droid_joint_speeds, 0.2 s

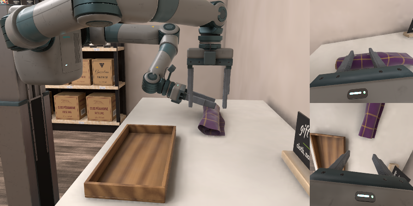R joints 101 38 -102 87 -81 86 -42, 674 -257 129, 0 0 -100, 100 -1 0, 90. L joints 90 9 -124 111 9 -93 -55, 703 -2 68, 96 -1 -30, -1 -100 0, 60. Torso joints 691. Base. Camera 637 -1079 333, -15 96 -24, 99 15 -1

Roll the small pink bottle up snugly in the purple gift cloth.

[0.01, 0.00, 0.01, 0.00, 0.01, 0.02, 0.00, 0.30, 0.00, -0.02, 0.00, -0.54, 0.02, 0.52, -0.08, 0.53, -0.010, 0.000, 0.000, 0.00]
